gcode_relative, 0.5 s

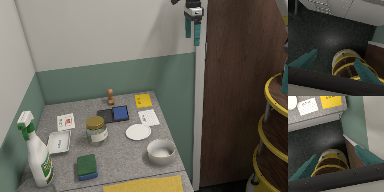R 615 -205 304, 0 0 -100, 0 -100 0, 110. L 469 340 273, 2 0 -100, -1 -100 0, 110. Camera 993 947 707, -10 -86 -50, -99 16 -7

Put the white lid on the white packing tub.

T2 G91 G1 X90.7 Y-64.8 Z-35.3 A-1.4 B-8.9 C-2.1 S110.0
